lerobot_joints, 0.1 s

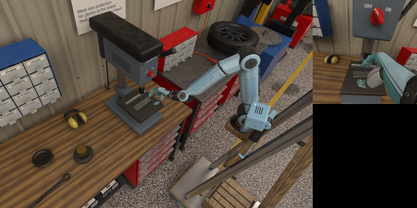R joints -27 17 19 126 56 -37 -3, 691 300 323, 39 45 -80, 92 -28 29, 45, tips 15 17 125, 24 74 126, 6 79 125, -10 41 66, -21 39 59. Torso joints 764. Camera 98 1005 1312, 41 -52 -75, -72 -69 9
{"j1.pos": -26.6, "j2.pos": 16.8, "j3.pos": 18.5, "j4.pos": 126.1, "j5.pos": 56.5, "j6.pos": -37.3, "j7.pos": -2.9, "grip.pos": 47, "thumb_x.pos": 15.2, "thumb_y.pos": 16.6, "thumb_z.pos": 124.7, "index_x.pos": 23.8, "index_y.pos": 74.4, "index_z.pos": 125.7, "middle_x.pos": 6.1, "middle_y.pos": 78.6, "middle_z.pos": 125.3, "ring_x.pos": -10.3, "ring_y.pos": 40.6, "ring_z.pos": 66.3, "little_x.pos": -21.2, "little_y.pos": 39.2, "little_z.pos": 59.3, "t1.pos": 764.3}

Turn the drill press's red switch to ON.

{"j1.pos": -34.2, "j2.pos": 19.1, "j3.pos": 18.7, "j4.pos": 123.2, "j5.pos": 67.3, "j6.pos": -54.1, "j7.pos": -6.2, "grip.pos": 31, "thumb_x.pos": 15.2, "thumb_y.pos": 25.6, "thumb_z.pos": 124.7, "index_x.pos": 23.8, "index_y.pos": 69.4, "index_z.pos": 125.7, "middle_x.pos": 6.1, "middle_y.pos": 67.6, "middle_z.pos": 125.3, "ring_x.pos": -10.4, "ring_y.pos": 40.6, "ring_z.pos": 66.2, "little_x.pos": -20.8, "little_y.pos": 39.3, "little_z.pos": 59.5, "t1.pos": 764.3}
